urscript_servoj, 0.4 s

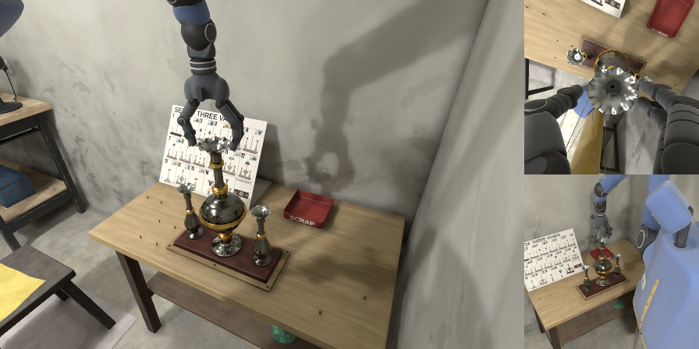R joints 15 139 -55 132 -38 18 -114, 277 -701 1143, -2 0 -100, -73 -68 1, 95, tips 0 -60 177, 15 58 178, -15 58 178. Torso joints 807. Base. Camera -375 -378 1493, 67 -50 -54, -61 -79 -2
servoj([0.2679, 2.4344, -0.9526, 2.3063, -0.6716, 0.3088, -1.9824])
rq_move(95)
set_thumb([0.000, -0.060, 0.177])
set_index([0.015, 0.058, 0.178])
set_middle([-0.015, 0.058, 0.178])
set_torso([0.807])
set_base([0.000, 0.000, 0.0000])

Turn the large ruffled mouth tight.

servoj([0.2280, 2.4656, -0.9644, 2.3151, -0.6070, 0.3054, -2.7668])
set_thumb([0.000, -0.061, 0.177])
set_base([0.000, 0.000, -0.0003])
